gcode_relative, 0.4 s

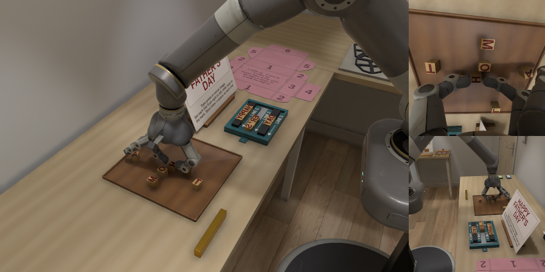R 629 90 33, 6 -1 -100, 99 -13 6, 23, tips 0 -24 157, 30 125 157, 0 22 160, -30 121 160. Camera 294 713 697, 28 -73 -63, -93 -36 0

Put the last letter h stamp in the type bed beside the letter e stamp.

G91 G1 X0.1 Y-0.5 Z-1.0 A0.0 B0.0 C0.0 S11.3
M100 (thumb) 0.0 2.1 -0.2
M100 (middle) 0.0 -4.4 0.1
